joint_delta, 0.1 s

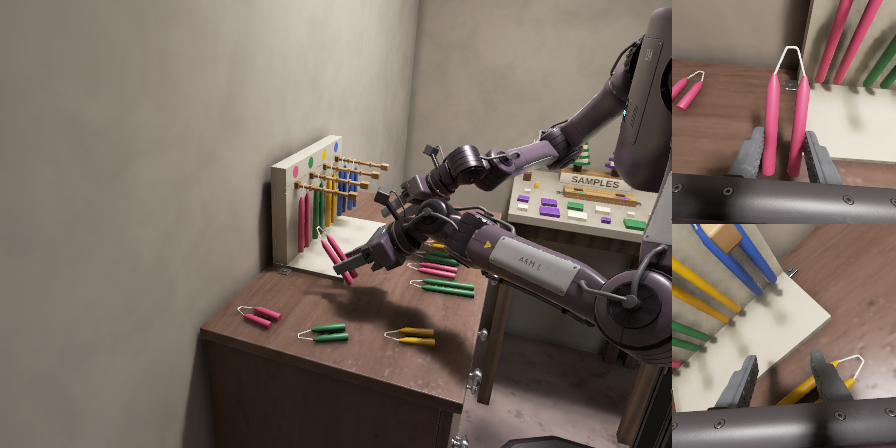R joints 30 31 -66 106 21 -77 -96, 550 -78 76, 71 -10 -70, -46 -81 -36, 53. L joints 10 38 -42 106 14 -51 -137, 581 173 60, 81 1 -58, 1 -100 0, 39. Torso joints 790. Base. Camera 301 953 501, 33 -86 -40, -93 -37 3

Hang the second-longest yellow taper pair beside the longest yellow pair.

R413383665464470411512500 L506504377491748625394461 B500500500
